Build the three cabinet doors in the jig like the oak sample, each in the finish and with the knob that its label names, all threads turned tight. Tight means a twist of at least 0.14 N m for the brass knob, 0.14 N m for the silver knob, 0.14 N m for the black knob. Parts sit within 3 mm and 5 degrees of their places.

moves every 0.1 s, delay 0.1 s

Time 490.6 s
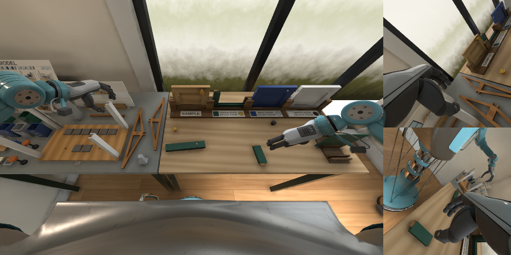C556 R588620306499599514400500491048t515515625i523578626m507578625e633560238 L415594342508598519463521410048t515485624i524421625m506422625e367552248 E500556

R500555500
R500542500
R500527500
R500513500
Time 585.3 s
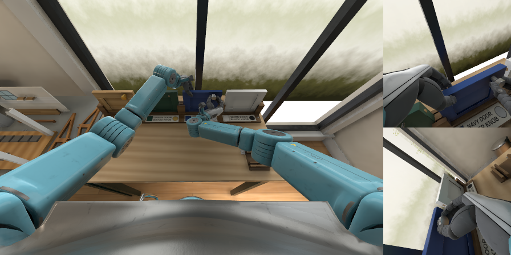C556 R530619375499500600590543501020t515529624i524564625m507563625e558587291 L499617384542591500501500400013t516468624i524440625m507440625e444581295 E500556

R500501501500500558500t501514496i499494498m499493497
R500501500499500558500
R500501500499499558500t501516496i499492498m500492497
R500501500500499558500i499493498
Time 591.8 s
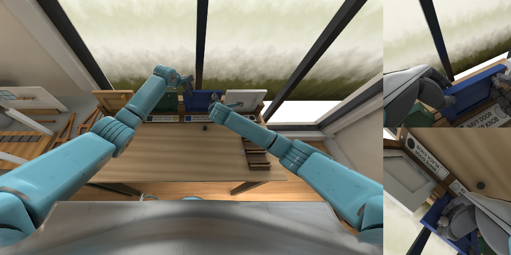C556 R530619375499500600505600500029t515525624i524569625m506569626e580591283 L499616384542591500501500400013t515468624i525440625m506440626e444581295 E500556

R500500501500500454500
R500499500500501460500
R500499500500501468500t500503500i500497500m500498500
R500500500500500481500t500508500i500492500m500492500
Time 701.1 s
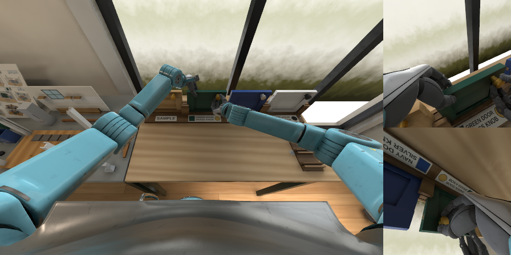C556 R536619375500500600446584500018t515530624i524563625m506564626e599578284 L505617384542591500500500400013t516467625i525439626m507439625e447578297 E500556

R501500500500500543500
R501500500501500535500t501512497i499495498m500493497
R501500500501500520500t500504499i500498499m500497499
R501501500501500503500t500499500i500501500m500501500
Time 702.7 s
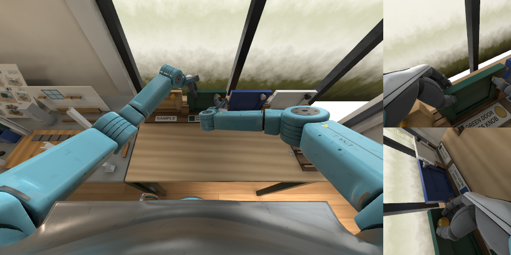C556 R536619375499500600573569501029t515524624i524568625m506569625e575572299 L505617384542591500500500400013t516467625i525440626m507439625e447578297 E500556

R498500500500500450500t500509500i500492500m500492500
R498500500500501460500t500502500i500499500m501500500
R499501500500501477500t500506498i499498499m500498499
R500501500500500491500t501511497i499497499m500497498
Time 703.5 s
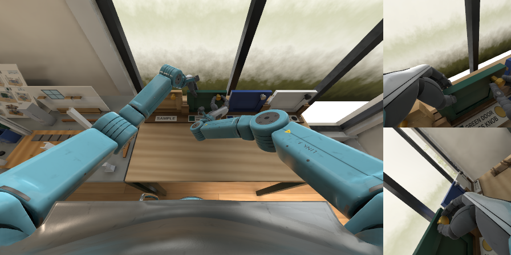C556 R535619375500500600600507500019t516530624i524564625m506565624e556576298 L505617384542591500500500400013t516467625i525440626m507439625e447578297 E500556

R501501500500500546500t501514496
R501501500499500555500e544489503
R501501500499500558500
R501501500500500559500
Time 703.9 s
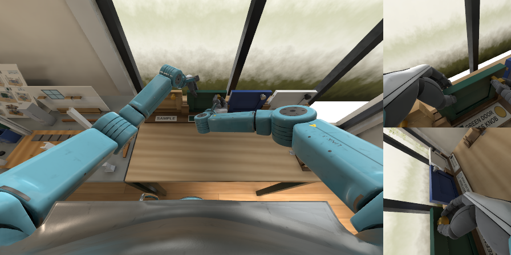C556 R536619375500500600573568500019t515530624i524563625m507564624e568573300 L505617384542591500500500400013t516467625i525440626m507439625e447578297 E500556

R501501500500500560500
R501501500500500560500
R500501500500499559500
R500501500500499559500
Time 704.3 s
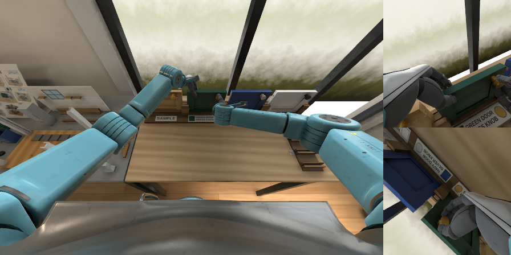C556 R536619375500499600496600501019t515530624i524563625m506564624e589574293 L505617384542591500500500400013t516467625i525440626m507439625e447578297 E500556

R500501500500499560500
R500500500500499558500
R500500500500499551500
R500500499500499541500t502511497i499495499m500496499
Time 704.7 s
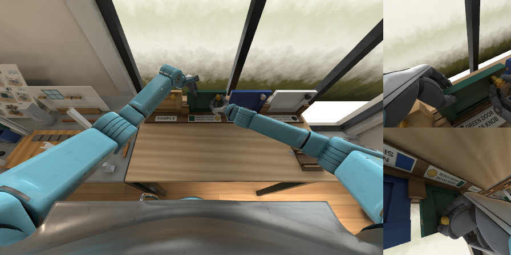C556 R536619375500500600423564500019t515530624i524564625m507565624e601582280 L505617384542591500500500400013t516467625i525439626m507439625e447578297 E500556

R500501499501500523500t501503499i500498499m500498499
R500500500501500505500t500499500i500501500m500501500
R500500500500500485500t500498500
R500500500500500469500t500498500i500502500m500502500
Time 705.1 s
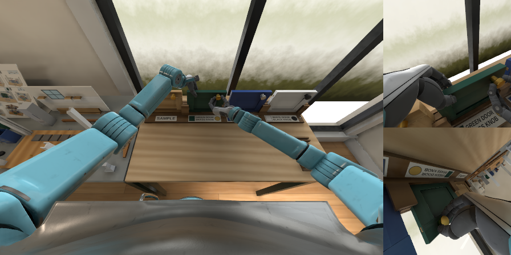C556 R536619375500500600410543500021t515529624i524565625m507566625e599590272 L505617384542591500500500400013t516467625i525440626m507439625e447578297 E500556

R500500500500500455500t500498500i500502500m500502500
R500500500500500446500e490467538
R500500500500500442500t500498500
R500501500499500442500
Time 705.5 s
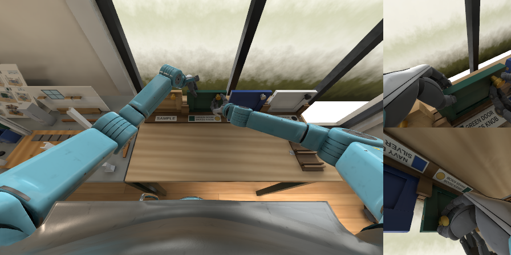C556 R536618375500499600456590501025t515527624i524567625m507568625e600577284 L505617384542591500500500400013t516467625i525440626m507439625e447578297 E500556

R500500501499501442500i500501500
R499500500500501442500
R498500500500501442500i500501500
R498501500500501442500t500499500m500501500
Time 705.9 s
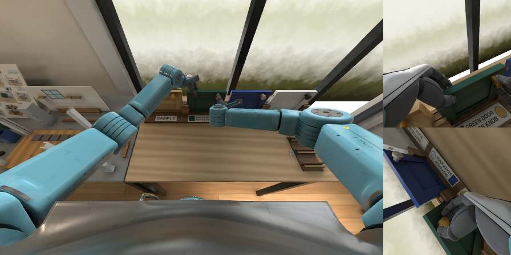C556 R536618375499499600538592501027t515526624i524568625m507568625e585571297 L505617384542591500500500400013t516467625i525440626m507439625e447578297 E500556

R498501500500501442500i500501500
R498501500500500444500t500502500i500498500m500498500
R498500500500500450500t501508500i500492500m500492500
R499500500500501460500t501501500i500499500m500500501
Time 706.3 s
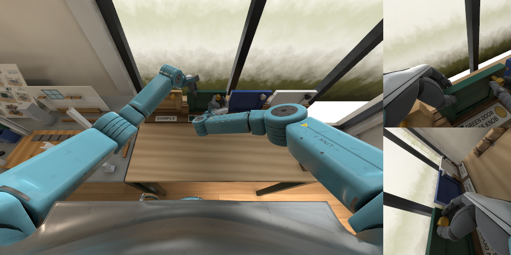C556 R536618375499500600594534501026t515526624i524568625m507568625e564573300 L505617384542591500500500400013t516467625i525440626m507439625e447578297 E500556

R500501499500501477500t501505499i499499499m500499499
R500501500500501491500t500510497i499498499m500498498
R500501500499500497500t501514496i499495498m499495497
R500501500499500500500
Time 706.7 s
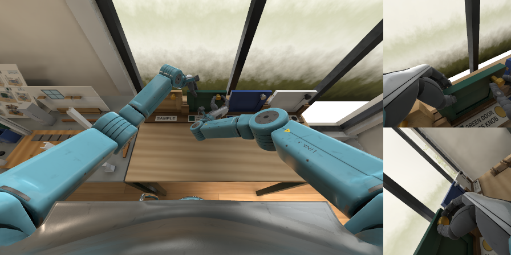C556 R535618375500500600600505500020t516529624i523565625m507565624e555576298 L505617384542591500500500400013t516467625i525440626m507439625e447578297 E500556

R501501500500500512500t500513497i499494499m500494499e511501500
R501501500500500525500t500512497
R502501500500500537500
R501501501500500544500t501513496
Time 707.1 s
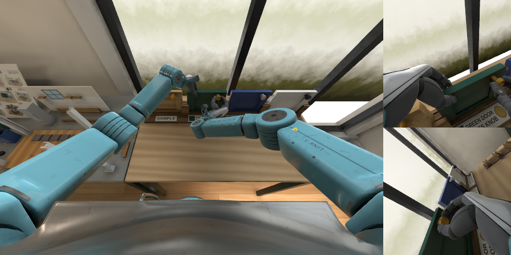C556 R535619375500500600596527500019t516530624i523564625m507565625e559575299 L505617384542591500500500400013t516467625i525440626m507439625e447578297 E500556

R501501501500500547500t501515496i499494498m499494498
R501501500500500548500
R501501500500500548500
R500501500500500547500
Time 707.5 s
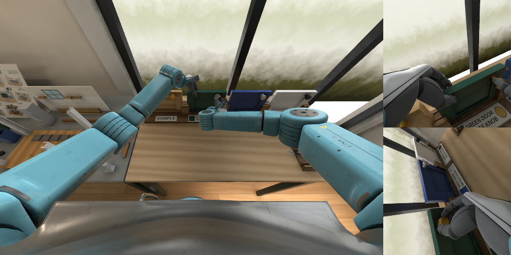C556 R536618375500500600558582500018t515530624i523563625m506564625e574574299 L505617384542591500500500400013t516467625i525440626m507439625e447578297 E500556

R500500500500499541500
R500500500500499533500
R500500501500499519500
R500500501500500507500
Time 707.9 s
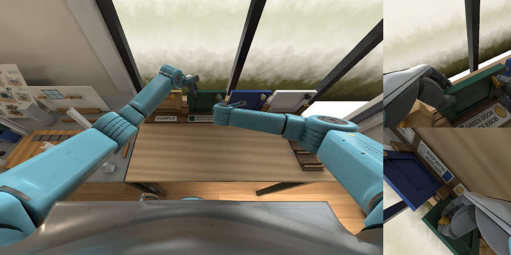C556 R536618375500500600508600501018t515530624i523563625m506564625e588575293 L505617384542591500500500400013t516467625i525440626m507439625e447578297 E500556

hold
hold
R500501500500500513500
R500501501500500528500
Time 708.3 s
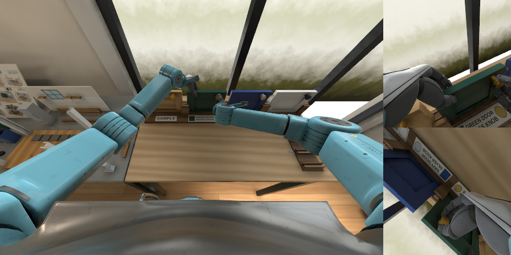C556 R536618375500499600503600501018t515530624i523563625m506564625e590575292 L505617384542591500500500400013t516467625i525439626m507439625e447578297 E500556

R500501501500500540500
R500501501500499547500
R500500500500499550500
R500500500500500549500
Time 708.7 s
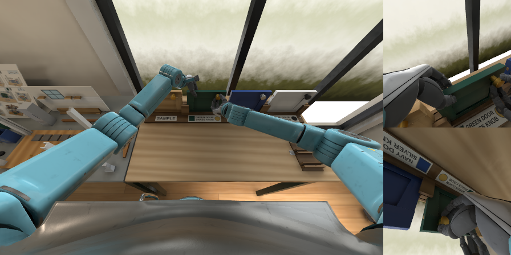C556 R536619375500500600446584500018t515530624i523563625m506564625e598579284 L505617384542591500500500400013t516467625i525439626m507439625e447578297 E500556

R500500500500500543500
R500500500501499535500t502510497i499495499m500495498
R500500500501499520500t501503499i500498499m500498499
R500500500501500503500t500499500i500501500m500501500
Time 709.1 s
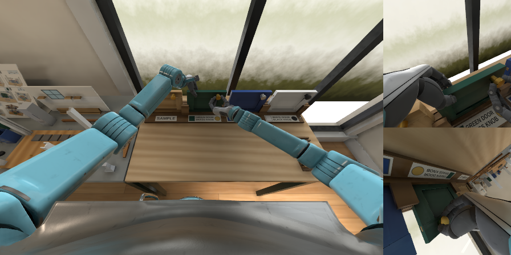C556 R536619375500500600409541500019t515531624i523564625m506565625e600589272 L505617384542591500500500400013t516467625i525439626m507439625e447578297 E500556

R499499501501500484500t500499500i500501500m500501500
R499499501500500469500t500498500i500502500m500502500
R500500501500500455500t500498500i500502500m500502500
R500500500500500446500e491468537
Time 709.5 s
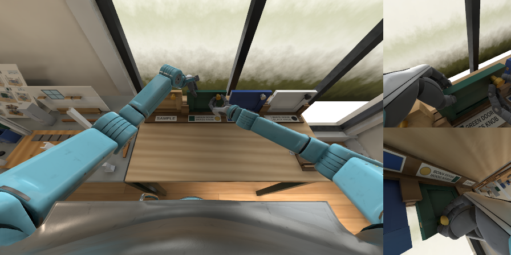C556 R536619375500499600424565501023t515528624i524566625m506567625e601585276 L505617384542591500500500400013t516467625i525439626m507439625e447578297 E500556

R500500500500500443500
R500501500499501442500t500498500
R500500500499501442500i500501500
R498500500499501442500m500501500
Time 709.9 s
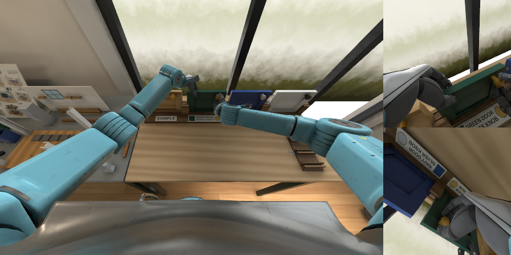C556 R536619375499499600497600501026t515527624i524567625m506568625e594574290 L505617384542591500500500400013t516467625i525439626m507439625e447578297 E500556

R498500500500501442500t500499500i500501500
R498500500500500442500
R499501500500500442500m501500500
R499501500500501444500t500502500i500499500m501498500
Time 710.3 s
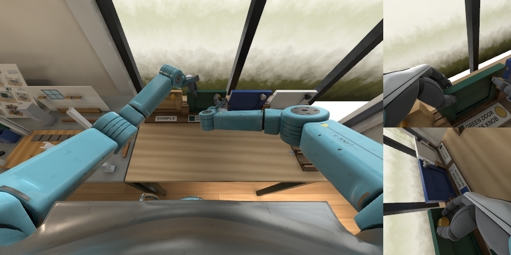C556 R536618375499500600573569501028t515526624i524568625m506569625e574572299 L505617384542591500500500400013t516467625i525439626m507439625e447578297 E500556

R498501500500501451500t500507500i500493500m500492500
R498500500500501460500t500501500i500499500m500500501
R500500500500500476500t500505499i500499500m500499499
R500501499500500491500t500510497i499498499m500498498
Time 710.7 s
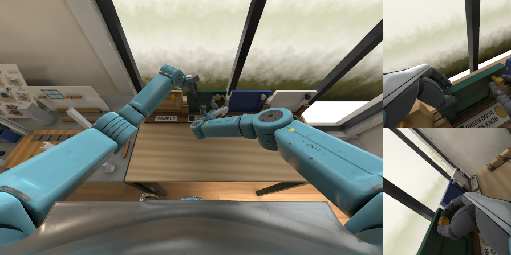C556 R535618375500500600600509500023t515528624i524565625m506566626e557575299 L505617384542591500500500400013t516467625i525439626m507439625e447578297 E500556

R501501500500500498500t501514496i499495498m500495497
R501501500500500501500
R501501500500500515500t501513497i499495499m500494499
R501501500499500531500
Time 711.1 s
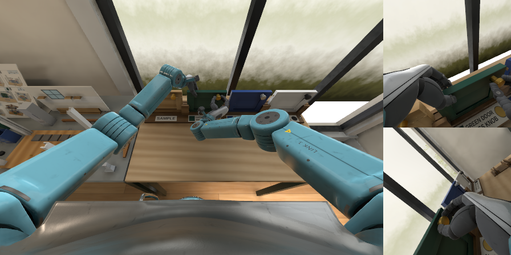C556 R535618375499500600600507501019t516530623i523564624m507565624e556576298 L505617384542591500500500400013t516467625i525440626m507439625e447578297 E500556

R501501500499500546500 Lt503472488i497517493m498511495
R501501500500500555500t501513496m499494498e543490502
R501501500500500559500
R501501501499500560500
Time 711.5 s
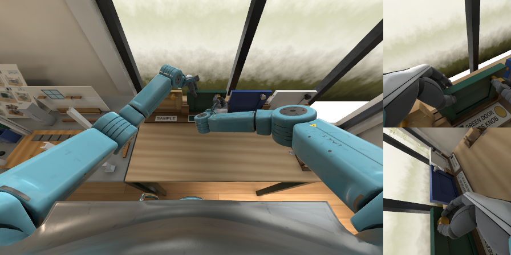C556 R536619375499500600573568501019t516530624i523564625m506565625e569573300 L505617384542591500500500400013t516467625i526440626m506439625e447578297 E500556

R501501501499500560500
R500501500500500560500
R500501500500500560500
R500501500500499560500
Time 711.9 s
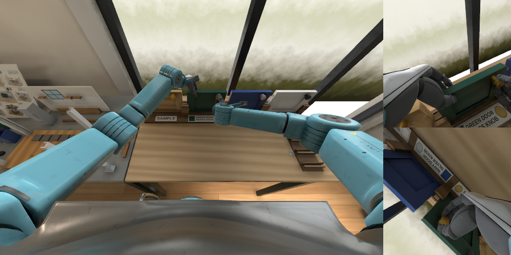C556 R536619375500499600496600501019t516530624i523564625m506565625e589574294 L505617384542591500500500400013t516467624i526440626m505439625e447578297 E500556

R500500500500499560500
R500500500500499558500
R500500500500499551500
R500500500501500541500t500510497i500496499m500495498
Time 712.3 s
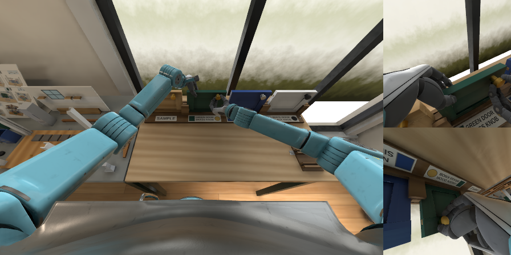C556 R536619375500500600423564500019t516531624i523564625m506565625e601582280 L505617384542591500500500400013t516467624i526440626m505439625e447578297 E500556

R500500500501500523500t500503499i500499499m500498499
R500500500501500505500t500499500i500501500m500501500
R499499500500500485500t500498500m500501500
R499499500500500469500t500498500i500502500m500502500 Lt501472489i495517493m500510496
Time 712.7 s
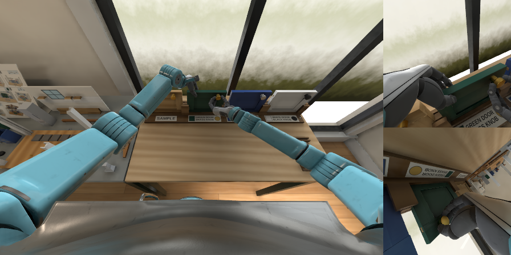C556 R536619375500499600410543501021t516529624i523565625m506566625e599590272 L505617384542591500500499400013t516467624i526440626m505439625e447578297 E500556

R500500500500500455500t500498500
R501500501500500446500e491466538
R500500500500500442500
R500501500499500442500t500499500
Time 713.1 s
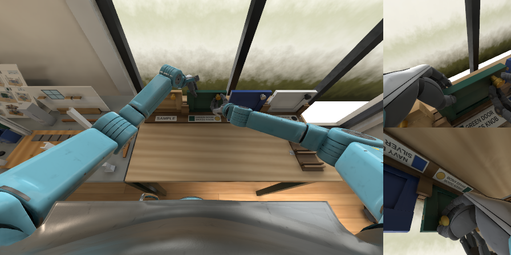C556 R536618375500498600456590501025t516527624i524567625m506568625e600577284 L505617384542591500500500400013t516467624i525440626m506439625e447578297 E500556

R500500500499501442500i500501500
R499500500499501442500t500498500m500501500
R498500500500501442500
R498501500500500442500i500501501
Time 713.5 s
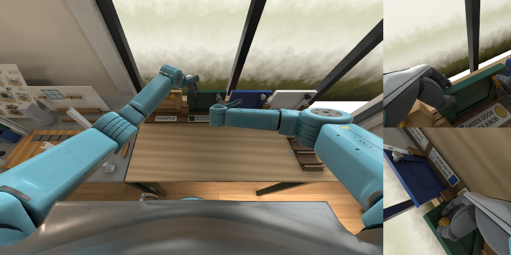C556 R536618375499500600538592501027t515526624i524568625m506568625e585571297 L505617384542591500500500400013t515467624i525440626m506439625e447578297 E500556

R499501500500500442500t500499501
R499501500500501444500t500501500i500499500m500498500
R498500500500501451500t500507501i500495500m500492501
R498500500500501460500t500510500i500494500m500490500
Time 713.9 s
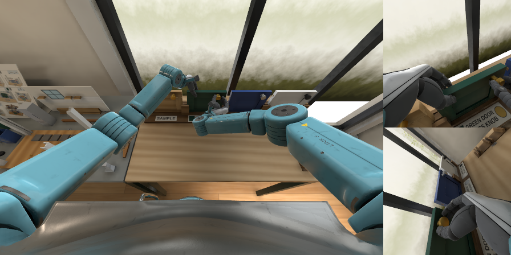C556 R536619375499500600594535501027t515525624i524568625m506568625e564573300 L505617384542591500500500400013t516467624i525440626m506439625e447578297 E500556

R499501500500501476500t500507500m501495500
R500501500500500491500t499498500i500495500m501500499
R501501500500500498500t499505498i500498499m500496498
R500501500500500501500t500512496i499496498m500492497
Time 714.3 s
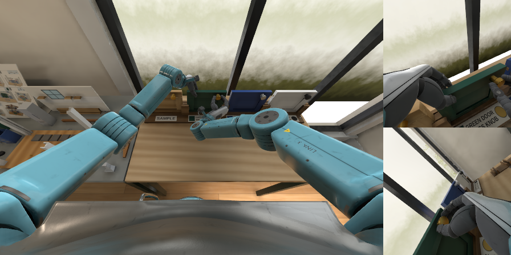C556 R536619375500500600600505500021t516527625i524563626m507564626e555576298 L505617384542591500500500400013t516467624i525440626m506439625e447578297 E500556

R500501500500500512500t501518495i499495498m499491497e510501500
R500500500500500525500t500514497i499496499m500493498
R501500500500500536500
R501500501500500543500t501515496i499495499m500492497
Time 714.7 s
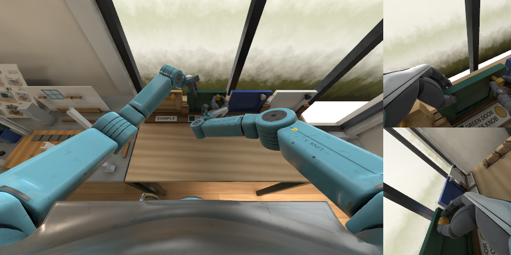C556 R535619375500500600596528500019t516529625i524563625m507564626e559575299 L505617384542591500500500400013t515467624i525440626m506439625e447578297 E500556

R501500501500500547500
R501500500500500547500t502516495i499494498m499490496
R501500500500499547500t502518495i499493498
R501500501500499546500
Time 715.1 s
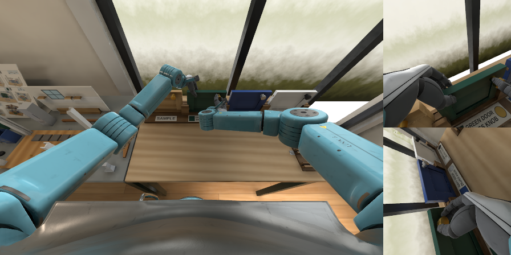C556 R536619375500500600557582500018t515530625i524563625m507564626e574573298 L505617384542591500500500400013t515467624i525440626m506439625e447578297 E500556

R500500501500500541500
R500500500500500533500
R500500500500499519500
hold
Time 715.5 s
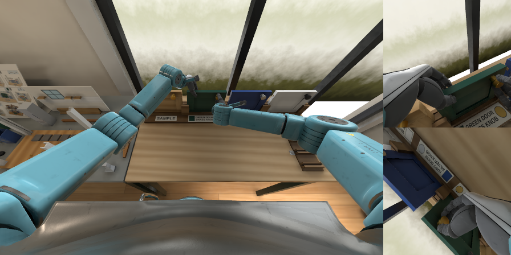C556 R536619375500500600507600500018t515530625i524563625m506564626e588575293 L505617384542591500500499400013t515467624i525440626m506439625e447578297 E500556

hold
hold
R501500501500500515500
R501500501500500530500
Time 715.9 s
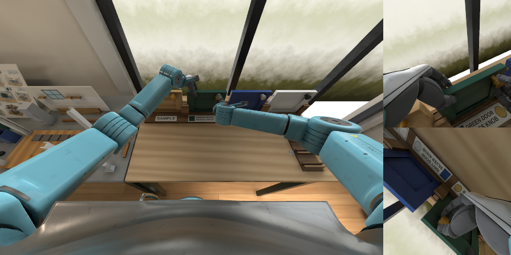C556 R536619375499500600503600500018t516530625i524563625m506564626e590575292 L505617384542591500500500400013t515467624i525440626m506439625e447578297 E500556

R501500501500500537500
R500500500500500535500
R500500500500500522500t506517495m499488496
hold
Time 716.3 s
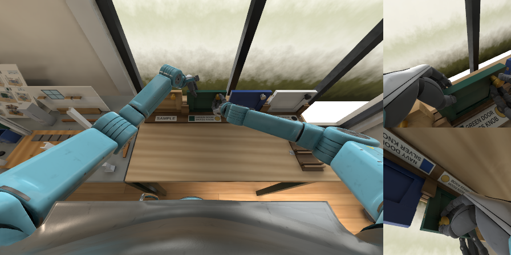C556 R536619375500500600456590500018t511530624i524562625m506565626e598578285 L505617384542591500500500400013t515467624i525440626m506439625e447578297 E500556

Rt509517495m499487495
Lt500472489i496518493m500510496
hold
R499499501500500501500t503508498i499497499m500493498
Rt499500500i500499500m500499500
Rt499499500i500501500m500501500
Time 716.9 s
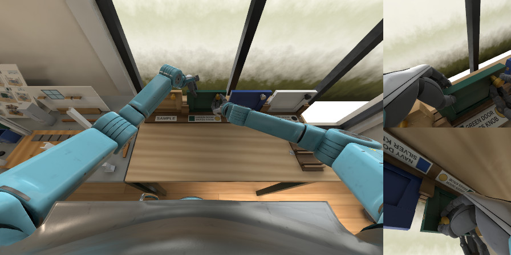C556 R536619375500500600453588500018t514530625i524562625m506565627e599579284 L505617384542591500500500400013t515467624i524439626m506439625e447578297 E500556

R500500500t499498500i500502500m500502500
Rt499498500i500502500m500502500
Rt499497500i500503500m500503500
Rt500496500i499505500m500504499
Rt501497500i499505500m500502499
